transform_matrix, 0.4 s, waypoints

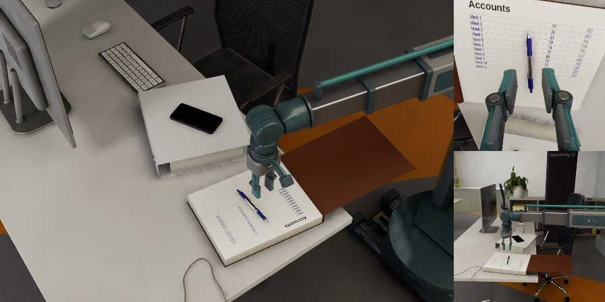R 730 -181 898, 0 0 -100, 100 -1 0, 28. Base. Camera 1345 568 2112, -38 -55 -74, -81 59 -3
matrix: 0.008 1.000 0.001 0.730 1.000 -0.008 -0.002 -0.181 -0.002 0.001 -1.000 0.898; gripper: 0.028
base: 0.000 0.000 0.000

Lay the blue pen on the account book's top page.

done
